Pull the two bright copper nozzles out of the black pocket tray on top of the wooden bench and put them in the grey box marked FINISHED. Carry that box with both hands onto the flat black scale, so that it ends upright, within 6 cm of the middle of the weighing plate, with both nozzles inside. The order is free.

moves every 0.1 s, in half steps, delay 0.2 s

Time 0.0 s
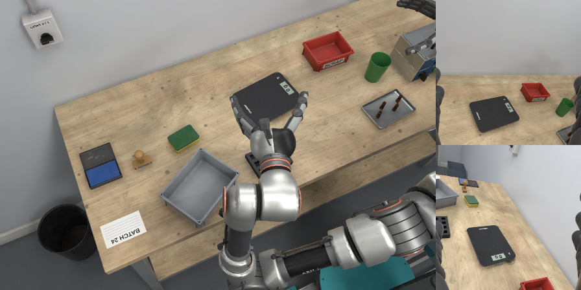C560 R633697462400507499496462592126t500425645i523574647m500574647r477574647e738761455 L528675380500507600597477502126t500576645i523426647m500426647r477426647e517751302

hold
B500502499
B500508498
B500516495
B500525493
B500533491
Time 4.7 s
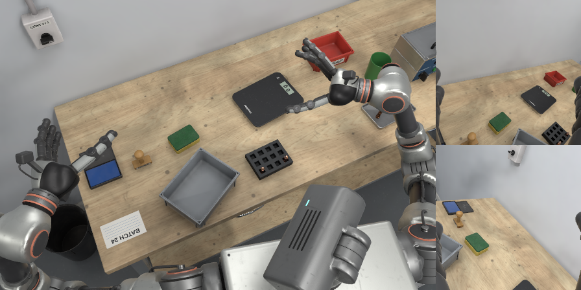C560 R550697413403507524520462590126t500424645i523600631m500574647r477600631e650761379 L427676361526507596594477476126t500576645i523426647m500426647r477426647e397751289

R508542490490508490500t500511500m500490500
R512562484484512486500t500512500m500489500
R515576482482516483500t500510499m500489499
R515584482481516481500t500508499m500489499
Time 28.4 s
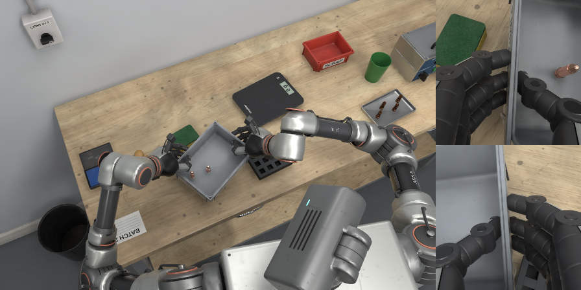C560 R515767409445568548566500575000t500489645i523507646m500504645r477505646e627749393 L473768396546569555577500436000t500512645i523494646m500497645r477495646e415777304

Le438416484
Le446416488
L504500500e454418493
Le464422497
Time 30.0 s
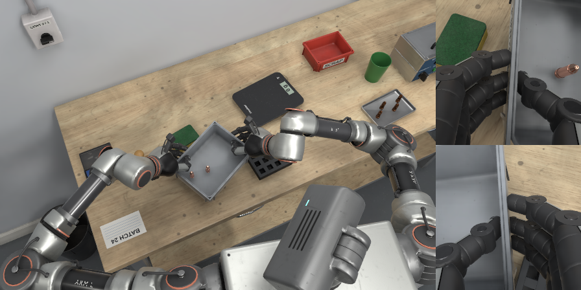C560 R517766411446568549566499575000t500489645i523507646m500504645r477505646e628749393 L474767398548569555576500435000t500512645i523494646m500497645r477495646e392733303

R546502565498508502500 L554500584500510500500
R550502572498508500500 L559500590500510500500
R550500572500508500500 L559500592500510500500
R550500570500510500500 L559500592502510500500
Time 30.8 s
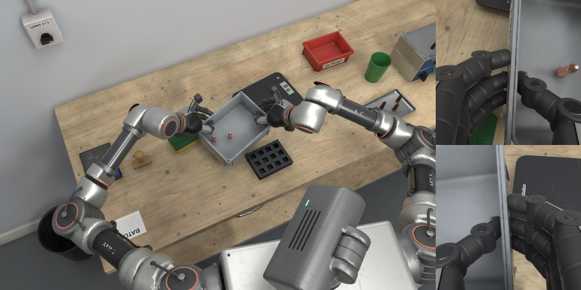C560 R540767443453568556577500564000t500489645i523507646m500504645r477505646e645745389 L496768436556569546565499424000t500512645i523494646m500497645r477495646e414745342

R550500572502508500500 L563500590502510500500
R548502571502510500500 L563500590502510500500
R548502569500510502500 L563502590502510498500
R546506567500510502500 L561506588502510498500
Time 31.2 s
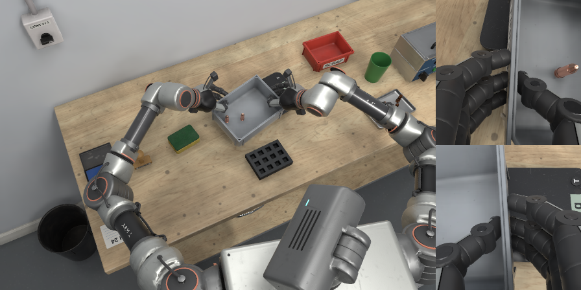C560 R551767457458568560581499558000t500489645i523507646m500504645r477505646e650744388 L507768453558569542559500419000t500512645i523494646m500497645r477495646e431744359

R540514563500508500500 L558512580502508500500
R525530543500504500500 L542528553502506500500
R509542520500502500500 L527542527
R498536504 L514536508
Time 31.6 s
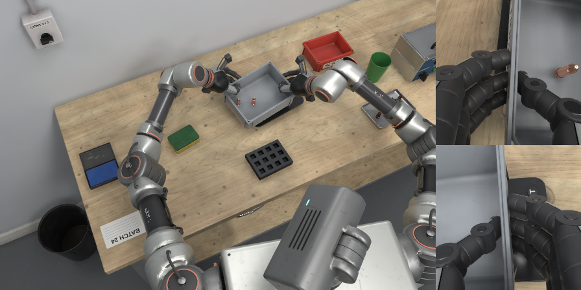C560 R561771470461568562585500553000t500489645i523507646m500504645r477505646e651744387 L516771470561569538554499416000t500512645i523494646m500497645r477495646e452742370

R490522498t500516492i500490496m500493497r500492497 L508522502t500483491i500509496m500507496r500507497
R490512498t500506497i500496498m500498499r500498499 L508514498t500494498i500504499m500502499r500502500
R492508498t500499500i500499499m500501500r500501500 L510510498t500501500i500501499m500499500r500499500
R492506498t500498500i500500499m500501500r500502500 Lt500502500i500500499m500499500r500498500
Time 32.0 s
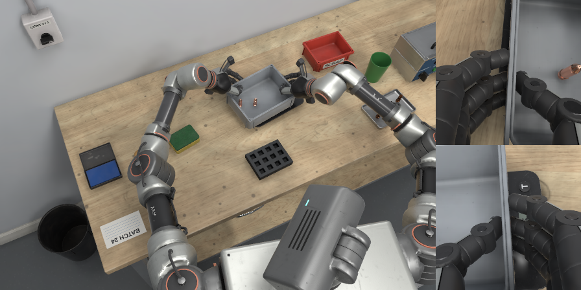C560 R561776471462568562585500552000t500489645i523508647m500505645r477505646e651746387 L517777471561569539554500416000t500512645i523492647m500496645r477496645e454744370

Rt500498500i500500499m500501500r500502500 Lt500502500i500500499m500499500r500498500
Rt500497500i500501499m500502500r500503500 L504504498t500503500i500499499m500498500r500497500
Rt500494500i500505499m500507500r500508500 Lt500506500i500495500m500493500r500492501
Rt500489500i500512499m500513500r500514500 Lt500511500i500487500m500485501r500486501
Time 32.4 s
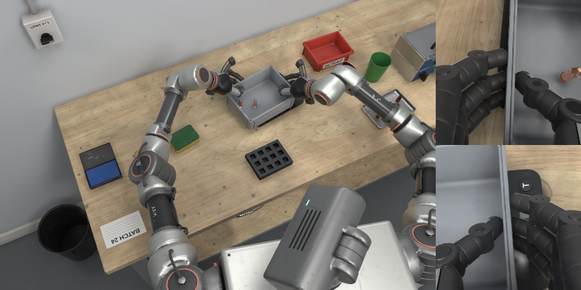C560 R561777471461568562585500553003t500487645i523510646m500507646r477508646e650746387 L518777471561569539554500416003t500514645i523490646m500494646r477493646e455744370

Rt500486500i500518500m500518501r500517501 Lt500514500i500482500m500483501r500483501
Rt500490500i500513501m500514501 Lt500510500i500487500m500485501
Ri500507501 Lr500492500
Rt500497500r500503500 Li500498500r500496500
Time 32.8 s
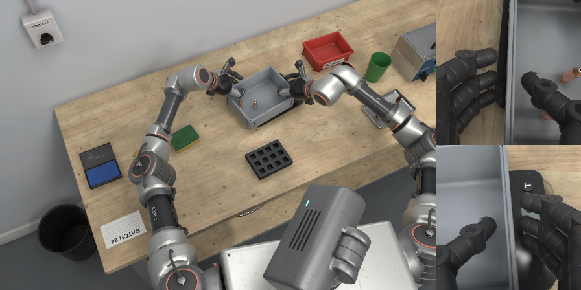C560 R560777471461568562585500553032t500474645i523526646m500524646r477524647e650746387 L518777471561569539554500416032t500526645i523475646m500477647r477477647e455744370

hold
hold
R498500500 L498500500
hold
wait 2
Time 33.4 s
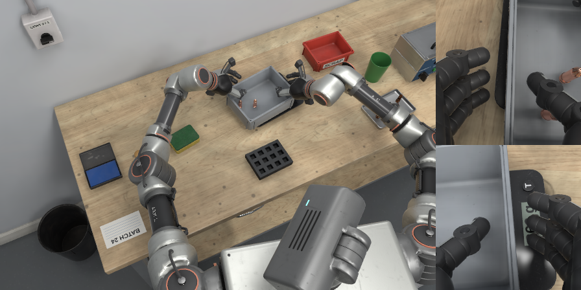C560 R560777471461568562585500553036t500472645i523527647m500526646r477526647e650746387 L518777471561569539554500416036t500528645i523474646m500474647r477474647e455744370

R504476494t500498500i500501500m500502500r500502500 L494476496t500502500i500498500m500498500r500498500
R508450486 L488452492
R515434476m500502500 L478432485
R519426467t500497500i500502500m500503500r500502500 L469424479t500502500i500498500m500498500r500498500
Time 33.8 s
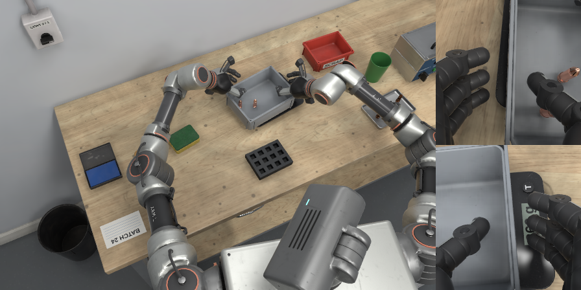C560 R561772470461568562585500553038t500471645i523527647m500527646r477527647e652744387 L517773470561569539554500416038t500529645i523473646m500473647r477473647e452742370

R525424457500500500500t500492500i500508500m500508500r500507500 L459424473t500507500i500493500m500493500r500493500
R529428453t500490500i500511500m500510500r500510500 L453428471t500510500i500490500m500490500r500490500
R525444459i500509500 L459444475
R519462471 L470460483
